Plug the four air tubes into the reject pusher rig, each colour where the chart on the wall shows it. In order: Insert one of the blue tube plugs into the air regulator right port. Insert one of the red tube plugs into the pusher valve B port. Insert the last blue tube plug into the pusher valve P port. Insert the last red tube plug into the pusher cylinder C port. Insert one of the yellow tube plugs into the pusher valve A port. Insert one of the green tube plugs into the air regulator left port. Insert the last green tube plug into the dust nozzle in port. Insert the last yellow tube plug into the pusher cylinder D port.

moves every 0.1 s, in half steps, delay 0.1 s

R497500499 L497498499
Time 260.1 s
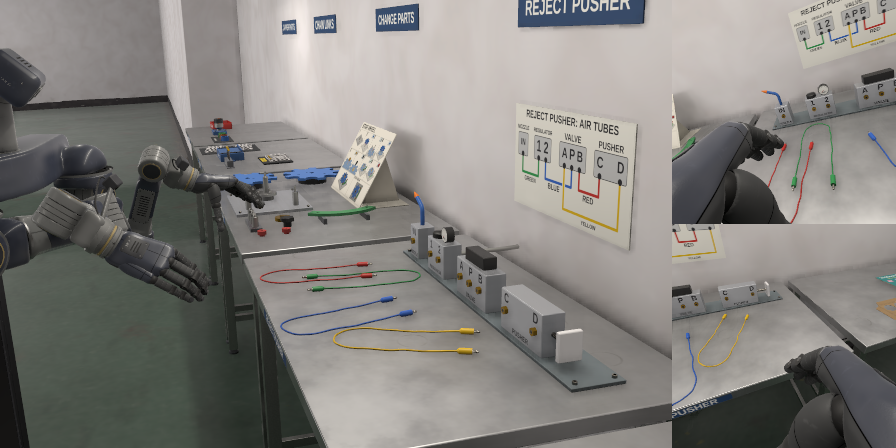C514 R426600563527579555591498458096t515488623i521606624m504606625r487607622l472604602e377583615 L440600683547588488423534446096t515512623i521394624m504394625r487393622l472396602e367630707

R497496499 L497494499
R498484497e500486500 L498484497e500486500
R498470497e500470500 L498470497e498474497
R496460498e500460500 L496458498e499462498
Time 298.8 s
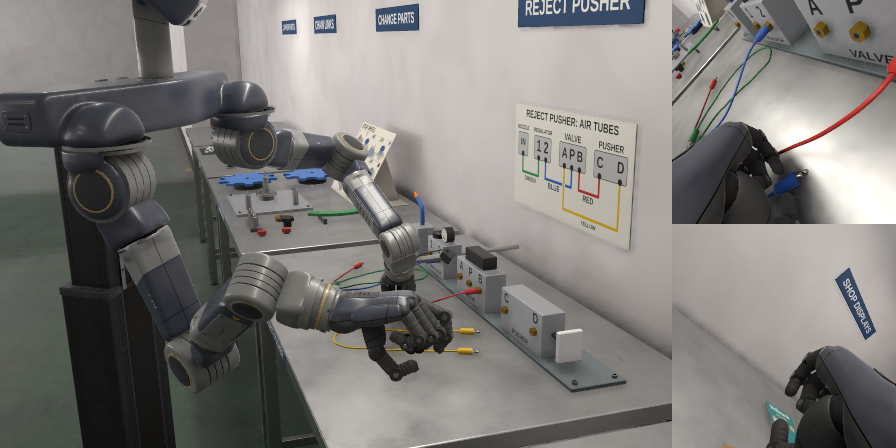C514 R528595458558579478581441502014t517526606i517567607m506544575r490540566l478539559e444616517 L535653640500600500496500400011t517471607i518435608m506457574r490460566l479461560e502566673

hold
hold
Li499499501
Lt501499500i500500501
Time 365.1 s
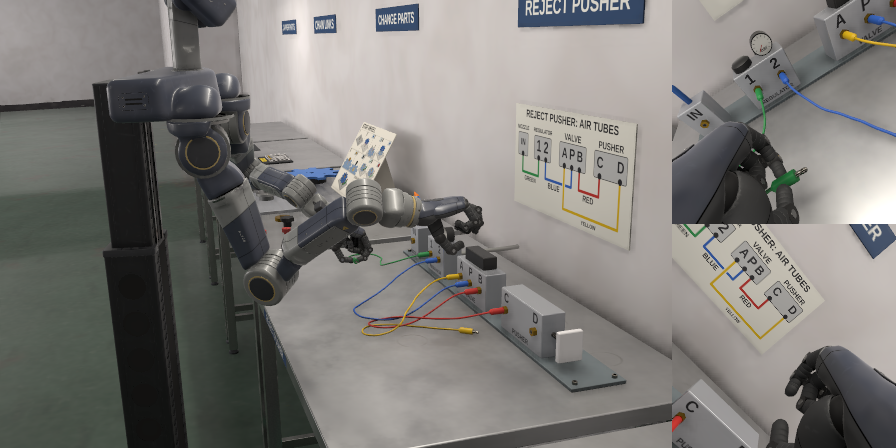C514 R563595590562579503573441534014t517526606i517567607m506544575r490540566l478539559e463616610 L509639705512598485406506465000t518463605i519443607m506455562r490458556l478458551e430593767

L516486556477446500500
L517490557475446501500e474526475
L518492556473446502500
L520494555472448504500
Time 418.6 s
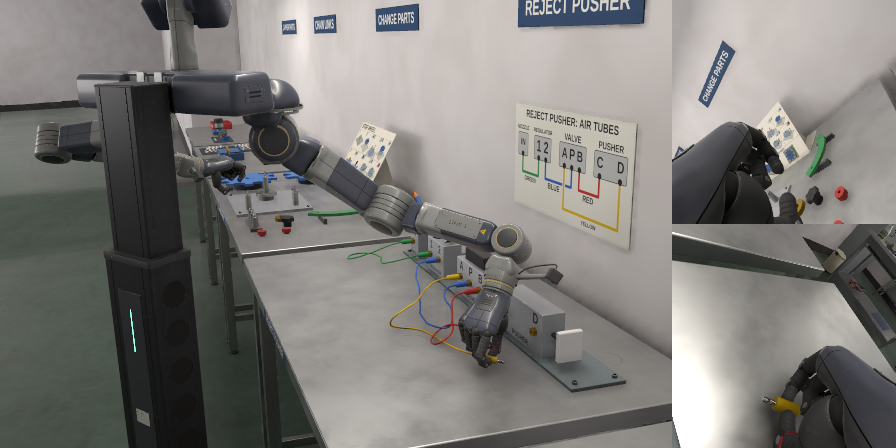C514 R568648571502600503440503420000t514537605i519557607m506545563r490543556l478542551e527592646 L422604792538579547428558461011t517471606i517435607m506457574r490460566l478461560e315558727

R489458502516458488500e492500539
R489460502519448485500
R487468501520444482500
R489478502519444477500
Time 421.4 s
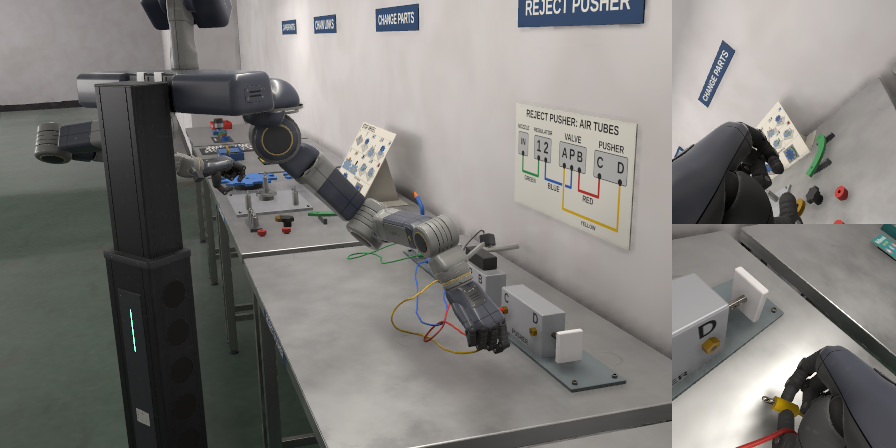C514 R568644570507598516556509418000t516537605i519557608m506545563r490543556l478542551e516603651 L422605792538579547428558461011t517471606i517435607m506457574r490460566l478461560e315558727

R488528470471472510500
R486538471482482508500
R488538475490490503500t502526483i505477482
R487534477
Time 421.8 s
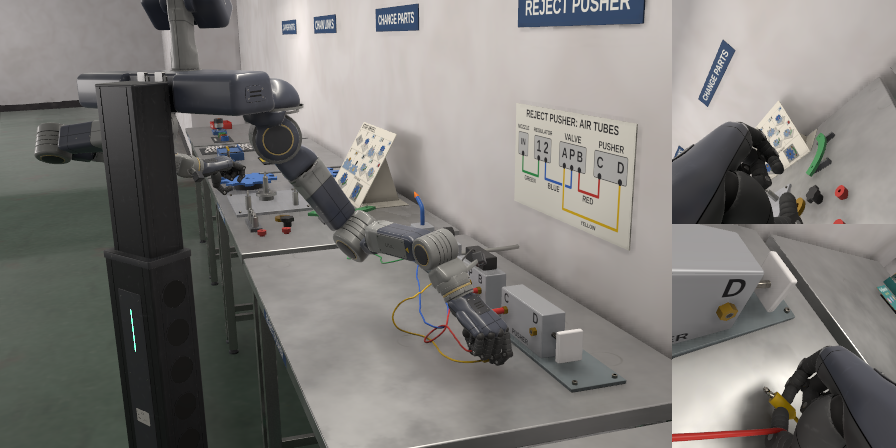C514 R567650567500600500568500427000t522536605i519556607m506545563r490543556l478542551e509608650 L422605793538579547428558461011t517471606i517435607m506457574r490460566l478461560e315558726

R488524479
hold
R486508480
hold
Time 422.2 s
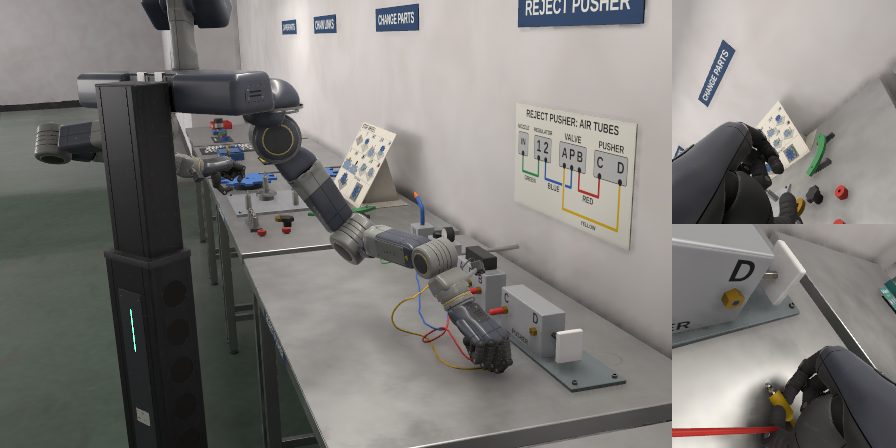C514 R567653567500600499568500427000t525536605i519556607m506545563r490543556l478542551e508609650 L422605793539579547428558461011t517471606i517435607m506457574r490460566l478461560e315558726

hold
R500502496
hold
hold
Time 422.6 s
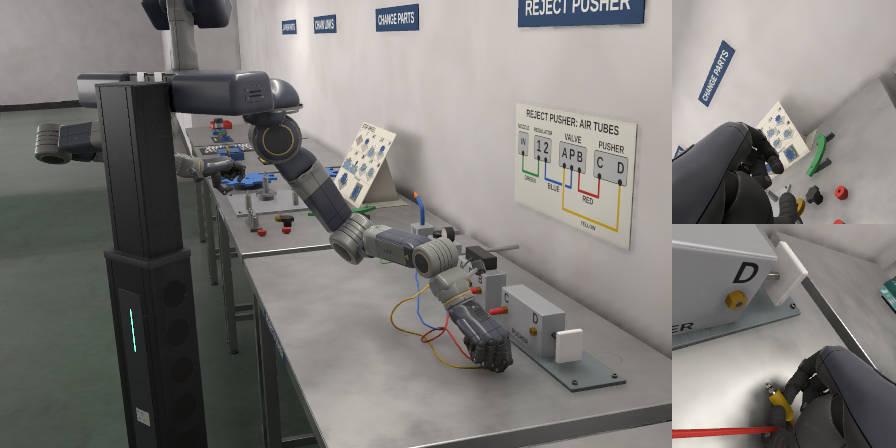C514 R567653568500600499568499427000t524536605i519556607m506545563r490543556l478542551e508609651 L422605792539579547428558461011t517471606i517435607m506457574r490460566l478461560e315558726

hold
hold
R499500498500500500500
hold
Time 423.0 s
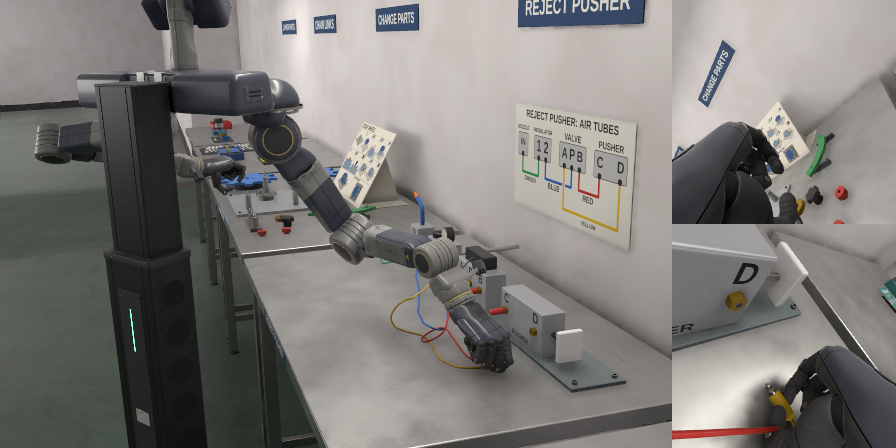C514 R568652568500600499568499427000t523536605i519556607m506545563r490543556l478542551e508609651 L422605792539579547428558461011t517471606i517435607m506457574r490460566l478461560e315558727

hold
hold
R496502493
R499500498500500500500
hold
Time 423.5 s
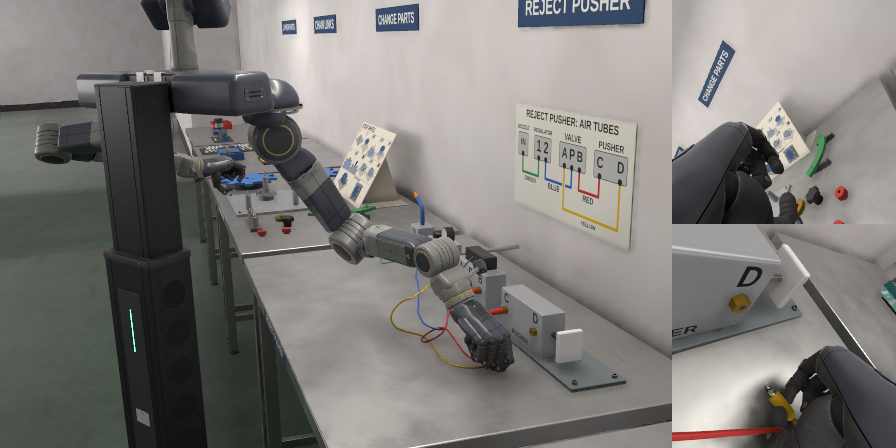C514 R568652569500600499568499427000t522536606i519556607m506545563r490543556l478542551e508609651 L422604792539579547428558461011t517471606i517435607m506457574r490460566l478461560e315558727

hold
hold
Rt501526482
Rt500520487i504482487m500500502r500499502l500499501
Rt498506496i501496496m500499507r500499504l500499503
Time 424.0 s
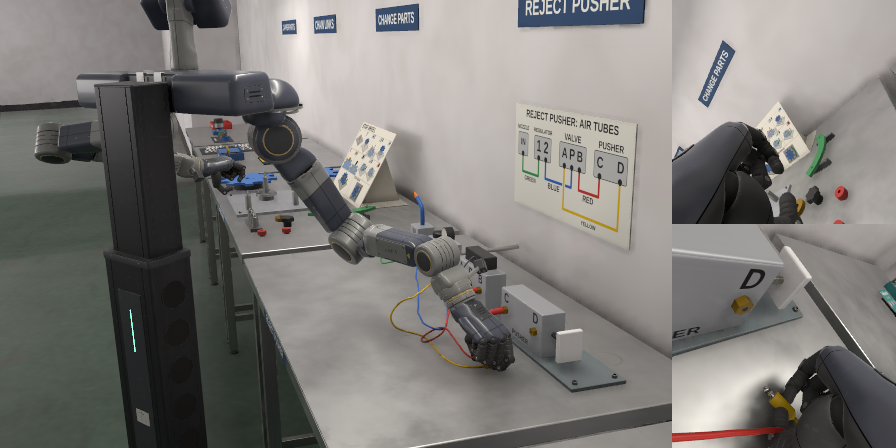C514 R568652569500600499568499427000t521536606i519556608m506545563r490543556l478542551e507609651 L422604792539579547428558461011t517471606i517435607m506457574r490460566l478461560e315558727

Rt497495502i499507500m500499507r500497507l501497506
Rt496492501i499508500r500499505l500498505
Rt496492501i499508500m500500502l500499503
Rt496494499i499504500m500500502r500500502l500500502
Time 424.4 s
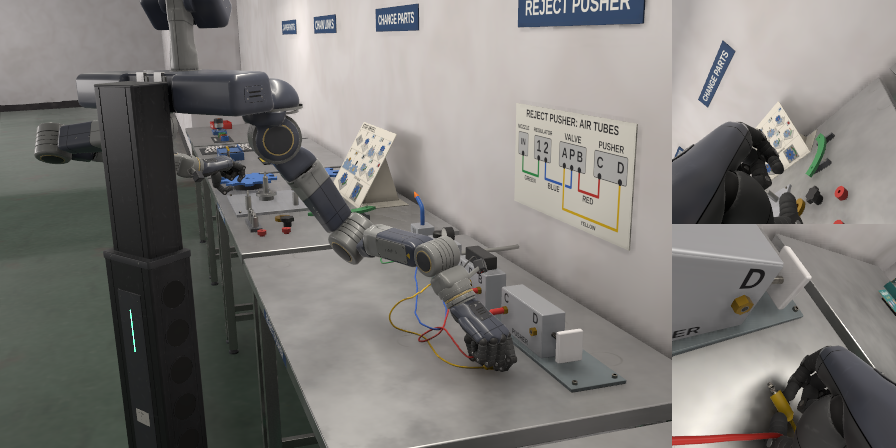C514 R568652569500600499568499427009t519530607i518563608m506544570r490541562l478539556e507609651 L422604792539579547428558461011t517471606i517435607m506457574r490460566l478461560e315558727

Ri500501500m500500504r500500502
R497502495i500499500l501500502
R487506482503488501500t498501499r500500502
R479508468503476501500t498502499
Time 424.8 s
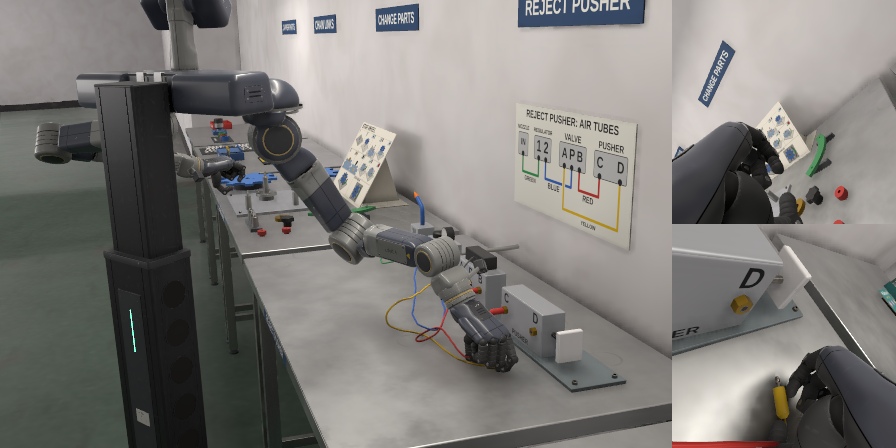C514 R568652569500600499569499428015t518525607i517566608m506544574r490541564l479539558e507609651 L422604792539579547428558461011t517471606i517435607m506457574r490460566l478461560e315558727

R479508468502472499500t496503499l500500501
R483508475500472500500t492505498
R484508477500482500500t489505498
Rt487506498
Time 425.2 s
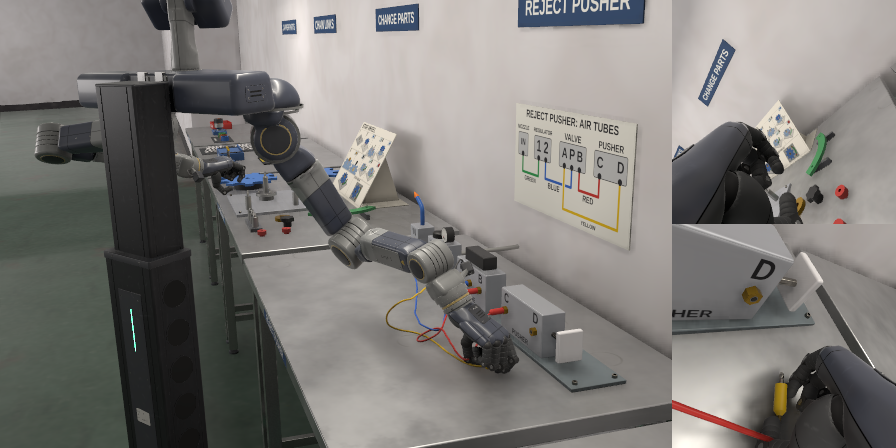C514 R567653567500600499582500443014t525526606i517565608m507544574r490541566l479539560e507610646 L422605793538579547429558461011t517471606i517435607m506457574r490460566l478461560e315558726

Rt486506498
Rt484506498
Rt483506498
Rt483506498
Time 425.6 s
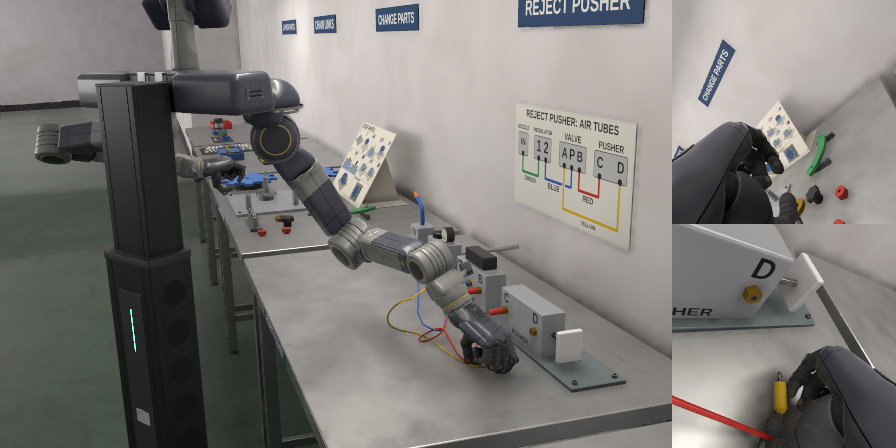C514 R567653567500600499582500443012t523527606i517565608m507544574r490541566l479539560e507610646 L422605793539579547428558461011t517471606i517435607m506457574r490460566l478461560e315558726

R484512477t483506498
R483516475
R483516475
hold
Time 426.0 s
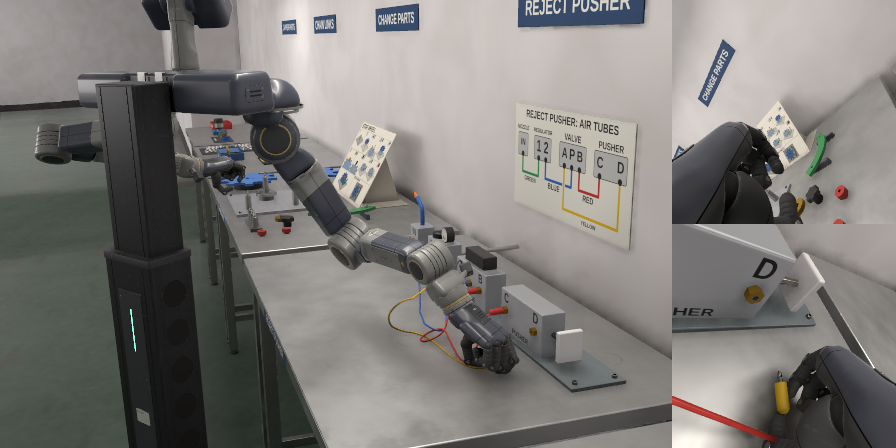C514 R567653567500600499582499443011t520529606i518565607m507544574r490541566l479539560e507610646 L422605793539579547428558461011t517471606i517435607m506457574r490460566l478461560e315558726

Ri500500501
Rt485504498
hold
R481504474
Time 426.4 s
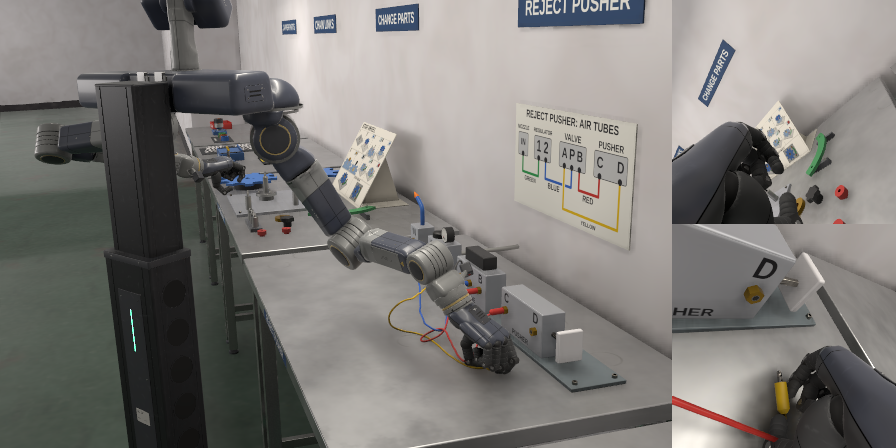C514 R567653567500600499582499443010t520529606i518565607m507544574r490541566l479539560e507610646 L422605793539579547429558461011t517471606i517435607m506457574r490460566l478461560e315558726

R481494474t485504498
R483484475t485504498
R483480475t485504498
R483482475
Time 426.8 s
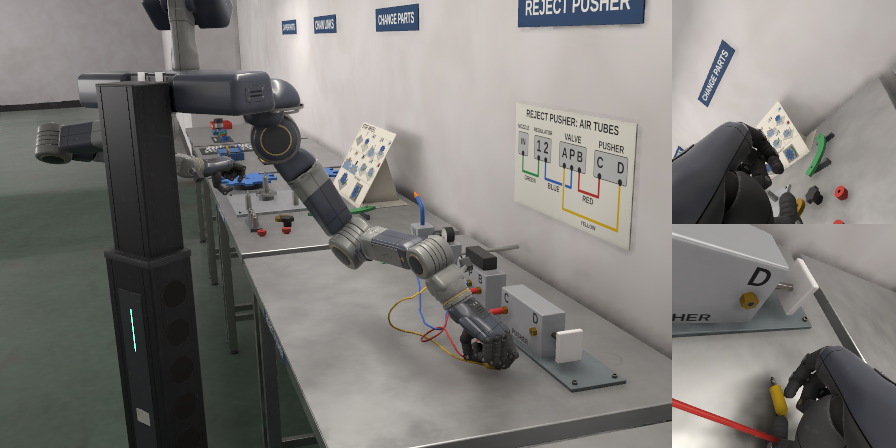C514 R567650567500600499582500443011t518529606i518565608m506544574r490541566l479539560e507610646 L422605793539579547428558461011t517471606i517435607m506457574r490460566l478461560e315558726

R483488475
hold
hold
hold
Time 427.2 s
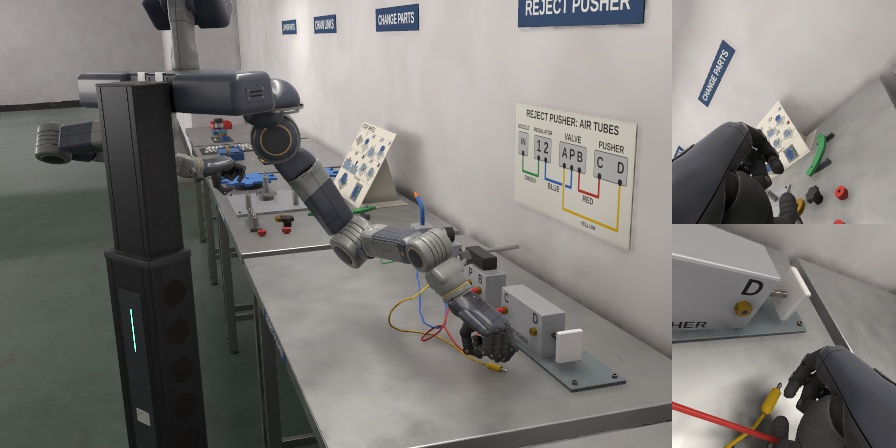C514 R567647567500600499582500443010t517529607i518565608m506544574r490541566l479539560e508609646 L422605793539579547428558461011t517471606i517435607m506457574r490460566l478461560e315558726

R482500485t484495498i499508500
R477498497t480486502i497516504
R472496511t477478510i498522516
R471494526t478473511i499516516e473512522
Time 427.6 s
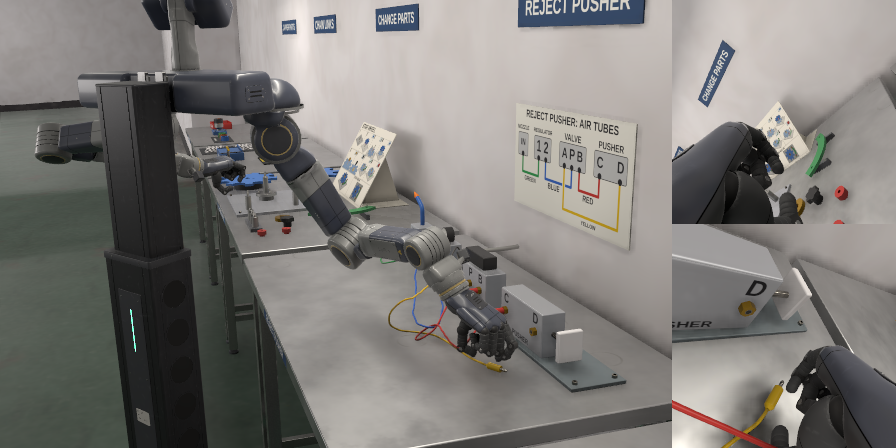C514 R566646569500600499582499443027t513518610i516577611m506544574r490541566l479539560e507610647 L422604792539579547428558461011t517471606i517435607m506457574r490460566l478461560e315558726

R472492539t482481507
R471490546t490489502i500503503
R477490543t497498500
R482492538t504502501i500502500
